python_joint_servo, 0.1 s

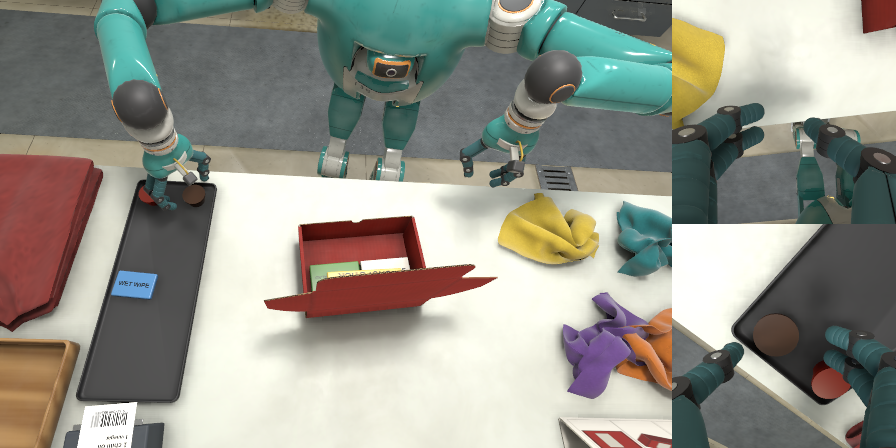R joints 90 83 -49 96 -87 96 -112, 537 -356 60, 1 1 -100, 84 -54 1, 70, tips 0 -44 145, 12 43 146, -12 43 147. L joints 106 84 -51 126 -74 100 -20, 416 226 136, 5 0 -100, -1 -100 0, 34, tips 0 26 145, 12 -25 146, -12 -25 147. Torso joints 350. Base. Camera 883 -28 742, -44 -2 -90, -18 98 7
right.servo_j([1.573, 1.449, -0.856, 1.668, -1.526, 1.683, -1.956])
right.gripper.move(0.070)
right.move_thumb(0.000, -0.044, 0.145)
right.move_index(0.012, 0.043, 0.146)
right.move_middle(-0.012, 0.043, 0.147)
left.servo_j([1.856, 1.467, -0.883, 2.204, -1.285, 1.747, -0.350])
left.gripper.move(0.034)
left.move_thumb(0.000, 0.026, 0.145)
left.move_index(0.012, -0.025, 0.146)
left.move_middle(-0.012, -0.025, 0.147)
torso.move(0.350)
base.move(0.000, 0.000, 0.000)

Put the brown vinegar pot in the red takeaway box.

right.servo_j([1.521, 1.440, -0.869, 1.678, -1.556, 1.623, -1.954])
right.gripper.move(0.071)
